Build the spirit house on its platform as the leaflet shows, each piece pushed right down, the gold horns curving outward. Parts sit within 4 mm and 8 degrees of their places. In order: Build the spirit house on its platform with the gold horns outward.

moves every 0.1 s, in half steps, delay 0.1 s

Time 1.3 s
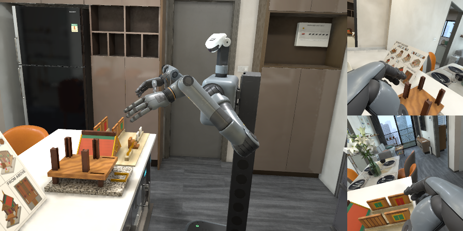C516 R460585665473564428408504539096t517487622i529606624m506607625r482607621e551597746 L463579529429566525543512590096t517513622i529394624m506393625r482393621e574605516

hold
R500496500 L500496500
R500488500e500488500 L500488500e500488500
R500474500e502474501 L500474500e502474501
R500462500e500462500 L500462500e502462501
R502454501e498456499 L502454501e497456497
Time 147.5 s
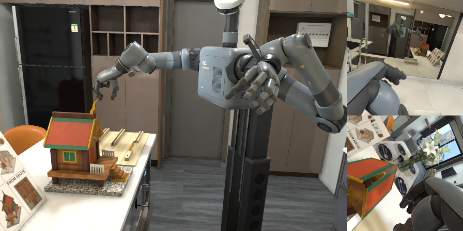C516 R431565534493593536400494495030t517523624i526570625m506570624r487540567e458530609 L540539420429566475478512597096t517513622i529394623m506393625r482393621e636565479

R514528544507562490500e509420478
R514528542507562490500e509440476
R518538551507562490500e508462488
R521542561505560491500e506472500
R522544567505560491500e507472506
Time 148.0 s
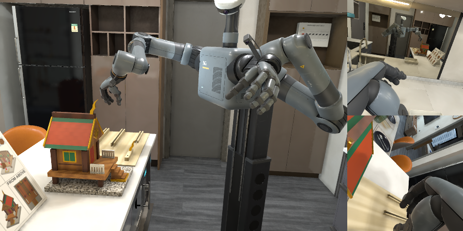C516 R437573547522590537415500552030t517523624i526570625m506570624r487540567e459510605 L540539420429566475478512597096t517513622i529394623m506393625r482393621e636565479

R523544570505562489500e508470507
R525548568505562489500e508472507
R525552568505562489500e508474507
R524560566505560489500e506482502
R523570563505556489500e499500502
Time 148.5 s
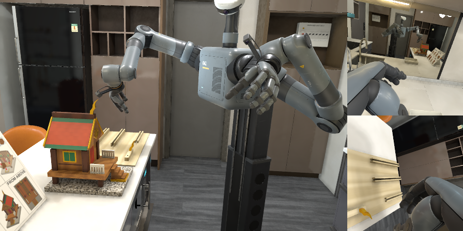C516 R444586565548586520458502591030t517523624i526570625m506570624r487540567e462502607 L540539420429566475478512597096t517513622i529394623m506393625r482393621e636565479

R519580556505548491500e491526508
R515586546504538493500
R511590533503526497500
R509590519501516498500
R506588508501508498500
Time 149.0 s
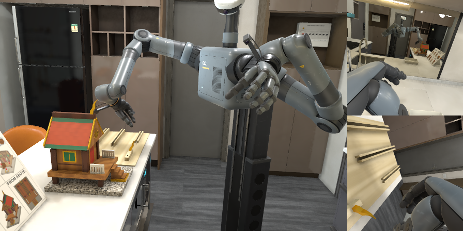C516 R449608578558581501498500600030t517523624i526570625m506570624r487540567e460509609 L540539420429566475478512597096t517513622i529394623m506393625r482393621e636565479

R501580502
R500562500
R500540500
R500518500
R500506500
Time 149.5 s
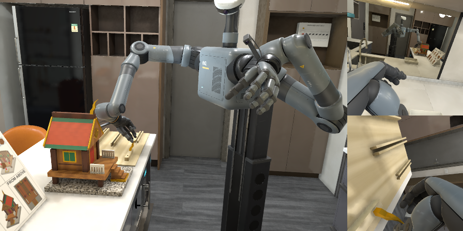C516 R450627579559581499502499600030t517523624i526570625m506570624r487540567e458523605 L540539420429566475478512597096t517513622i529394623m506393625r482393621e636565479

hold
hold
R494506500
R489512501
R492510500
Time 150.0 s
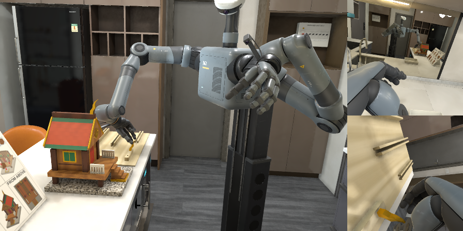C516 R449629579559581499502500600030t517523624i526570625m506570624r487540567e458524605 L540539420429566475478512597096t517513622i529394623m506393625r482393621e636565479

hold
hold
hold
R500518500t500507499i500495500m500495500
R498536501
R498536501t500506500i499495500m500495500
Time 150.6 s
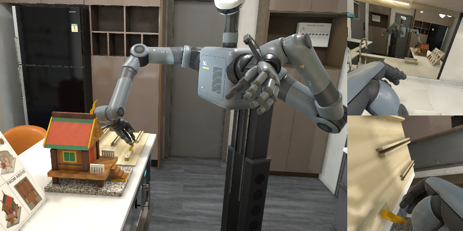C516 R448631579559581499502500600028t517525624i526569625m506568624r487540567e458526604 L540539420429566475478512597096t517513622i529394623m506393625r482393621e636565479

R498524499t500503500i499495500m500495500
R498512499t500503500i499495500m500495500
Rt500504500i499494500m500495500
Rt500504500i499494500m500495500
Rt500504500i499494500m500495500
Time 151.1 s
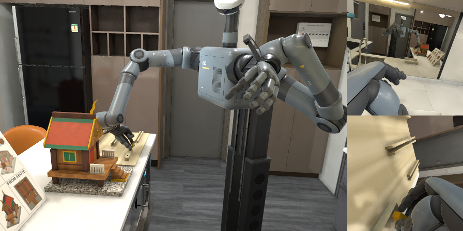C516 R448637579559581499502500600012t517532624i525560625m506560625r487540567e458531602 L540539420429566475478512597096t517513622i529394623m506393625r482393621e636565479

Rt500499500i500499499m500495500
Rt501513496i499492497m500495497r500500499
Rt503527489i499487494m500490494r500500497
Rt505537482i499482492m500486491
R502500501t505535483r500500497
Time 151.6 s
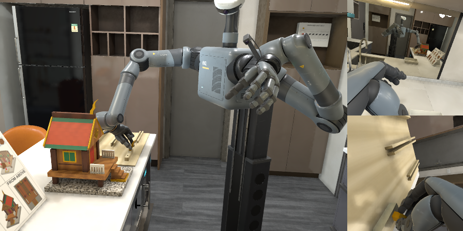C516 R448637579559581499502500600006t517534623i524557625m506556624r487541565e458531602 L540539420429566475478512597096t517513622i529394623m506393625r482393621e636565479

Ri498481492m500485492r500500497
R500498500r500500497
R500488500r500500497
R502474501
R502454501r500501497
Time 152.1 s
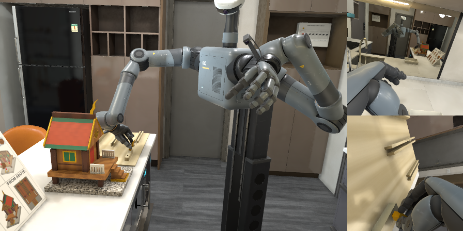C516 R448636579559581499502500600005t517535623i524557625m506556624r487541560e458530602 L540539420429566475478512597096t517513622i529394623m506393625r482393621e636565479

R500436500
R497418497499498502500
R492404491499492502500r500501499
R485400481498484501500
R477402472498476501500e509442490
